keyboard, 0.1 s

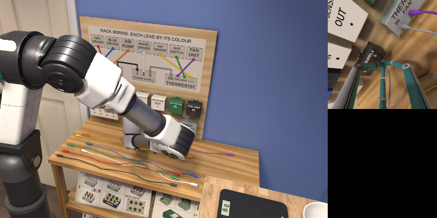R -67 796 1194, 14 55 82, -10 83 -55, 0, tips 0 1 199, 5 4 201, -5 5 201. Base. Camera 1629, 2 50 87, 100 -4 0

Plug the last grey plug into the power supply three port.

> d1 z61
